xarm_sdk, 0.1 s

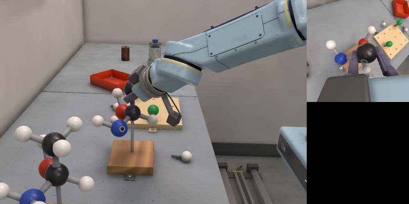R 610 64 181, 56 -58 -59, -44 -81 38, 37. Base. Camera 554 819 475, 0 -93 -37, -100 -1 3
arm.set_servo_cartesian([609.5, 63.7, 181.2, 147.8, -45.3, -4.3])
arm.set_gripper_position(437)
base.move(0.0, 0.0, 0.0)

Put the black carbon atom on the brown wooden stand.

arm.set_servo_cartesian([610.3, 64.0, 181.0, 147.9, -45.6, -4.3])
arm.set_gripper_position(0)
